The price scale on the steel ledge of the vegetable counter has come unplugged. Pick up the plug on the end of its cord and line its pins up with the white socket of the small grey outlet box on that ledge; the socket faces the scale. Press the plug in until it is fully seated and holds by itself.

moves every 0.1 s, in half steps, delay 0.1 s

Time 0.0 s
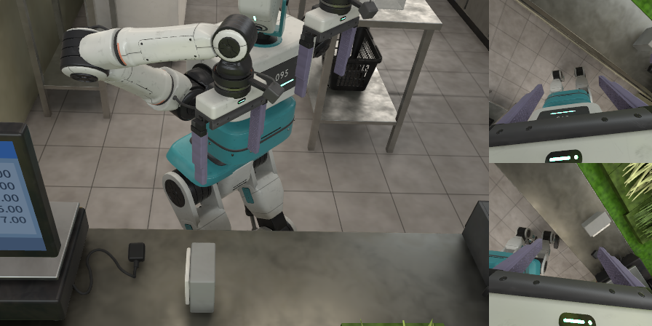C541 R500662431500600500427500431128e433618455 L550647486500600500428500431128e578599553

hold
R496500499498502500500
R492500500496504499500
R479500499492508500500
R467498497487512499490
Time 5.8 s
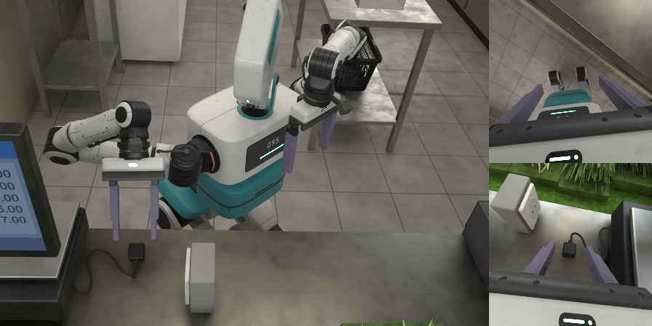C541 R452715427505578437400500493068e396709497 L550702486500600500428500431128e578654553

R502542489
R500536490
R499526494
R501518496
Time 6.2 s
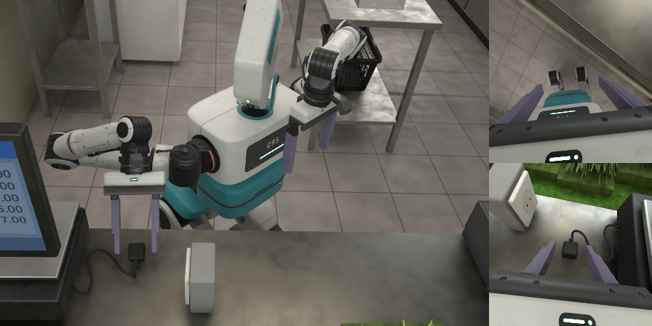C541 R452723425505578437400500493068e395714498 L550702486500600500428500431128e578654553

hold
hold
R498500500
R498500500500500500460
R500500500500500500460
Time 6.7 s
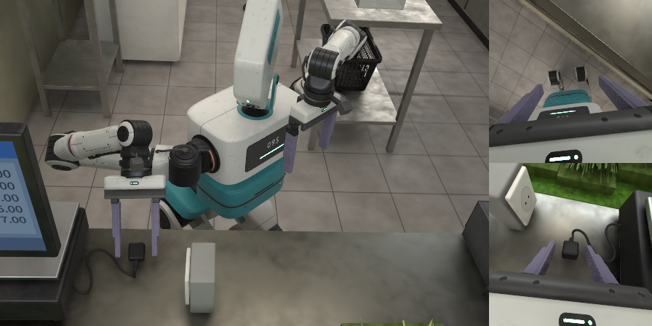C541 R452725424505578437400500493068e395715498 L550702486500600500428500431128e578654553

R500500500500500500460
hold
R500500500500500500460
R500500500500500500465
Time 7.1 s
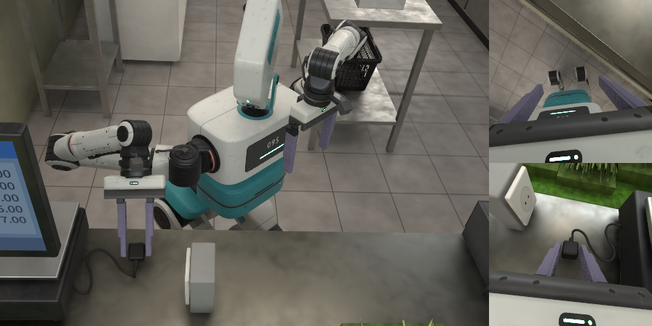C541 R452725424505578437400500493035e395715498 L550702486500600500428500431128e578654553

hold
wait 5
R502490498
R503478497502502500500
R505472493506506490500
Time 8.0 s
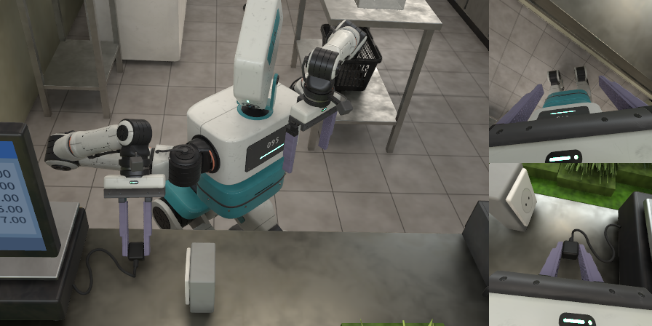C541 R452723424505578437400500493035e395715498 L550702486500600500428500431128e578654553

R508474488508512482500
R508480488511518477500
R508486488515522474500
R508490488517522474500
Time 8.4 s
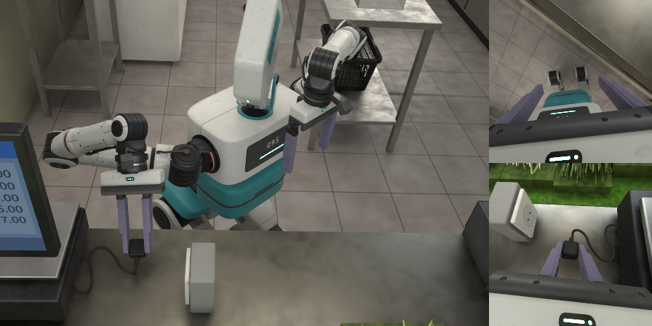C541 R454719422509582443401514504035e396709494 L550702486500600500428500431128e578654553

R509492488517522474500
R509492486515524476500
R511494485515524476500
R511494485517524476500
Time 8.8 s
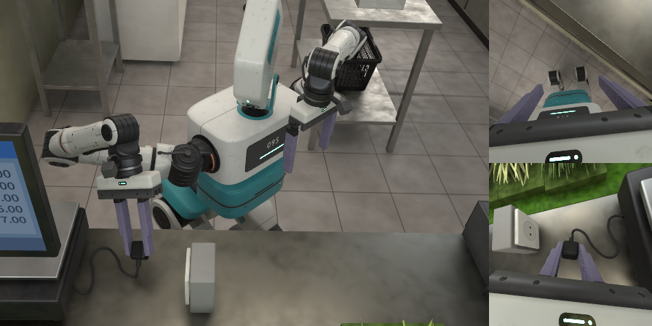C541 R455717419516586451408531524035e398705490 L550702486500600500428500431128e578654553

R511496485519522477500
R512498483520522479500
R512498483518524480500e509478488
R513498485518526480500
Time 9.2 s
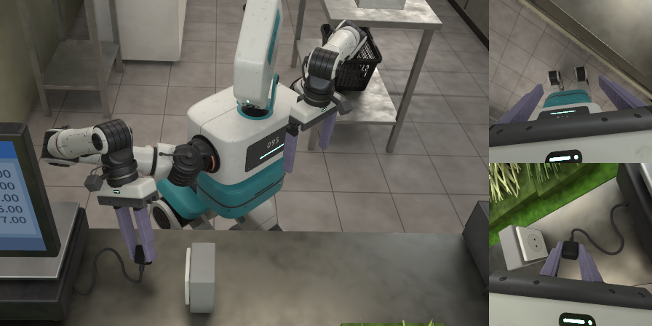C541 R458716415523589461420540545035e399701486 L550702486500600500428500431128e578654553

R513500485520526479500
R515502484522524481500
R513502485523524483500
R513500485521524483500
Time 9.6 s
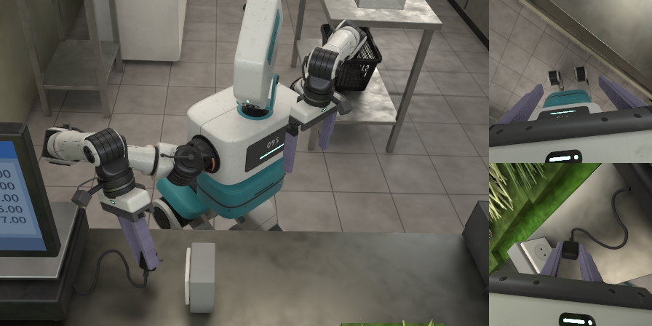C541 R461716412530591470437542565035e402697482 L550702486500600500428500431128e578654553

R515500484521526483500
R515502486523526484500
R516502488525524484500
R514502489526524486500
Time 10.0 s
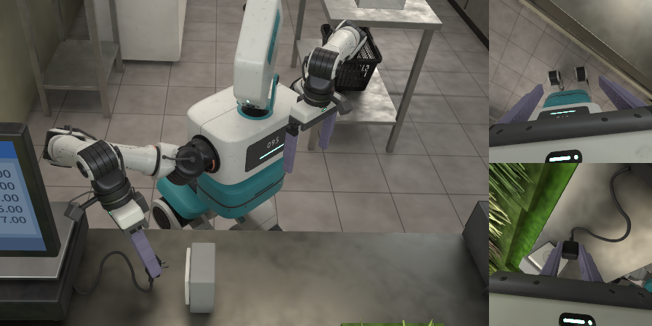C541 R464717409536591480456536583035e404694477 L550702486500600500428500431128e578654553

R512504489524526488500
R514504489524526488500
R514504491526524488500
R513504493526524490500
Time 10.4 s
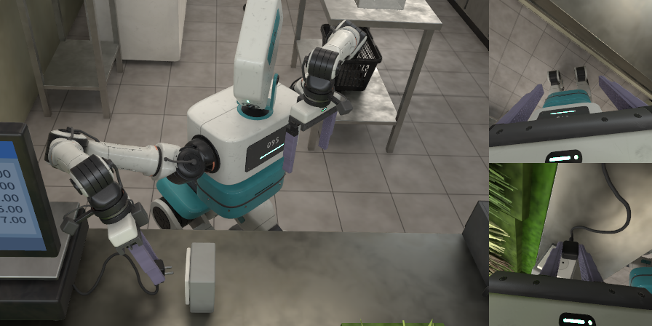C541 R467717406541590490476522595035e407691473 L550702486500600500428500431128e578654553

R511502493524524490500
R511502495521520493500
R512502497519516494500
R510502498513512495500
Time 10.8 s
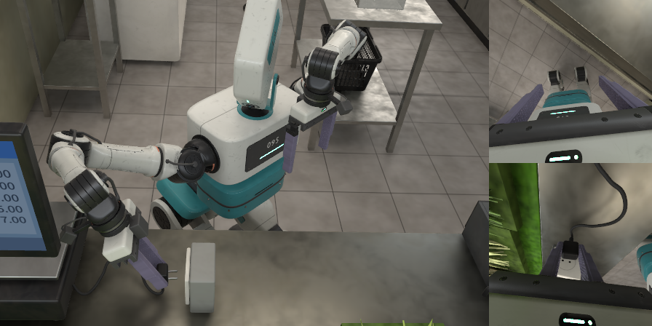C541 R469718405546589499493505600035e410689469 L550702486500600500428500431128e578654553

R508502498508508498500
hold
hold
hold
